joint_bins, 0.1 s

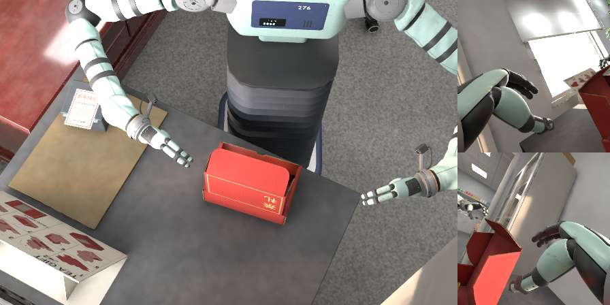R joints 8 77 -13 115 -16 27 95, 455 -242 1020, 30 75 -59, 61 32 72, 72, tips 12 -3 104, 18 81 105, 3 82 105. L joints 44 64 -33 88 -36 51 104, 549 198 1053, 10 -81 -58, -51 46 -73, 49, tips 13 -9 105, 18 -70 106, 4 -70 105. Torso joints 246. Base. Camera 1082 -98 2420, -42 -2 -91, -5 100 0

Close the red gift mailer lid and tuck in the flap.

137 138 117 130 154 126 111 228 128 128 128 128 128 128 128 128 128 128 128 128 128 128 128 128 155 128 128 128 128 128 128 128 128 128 128 128 128 128
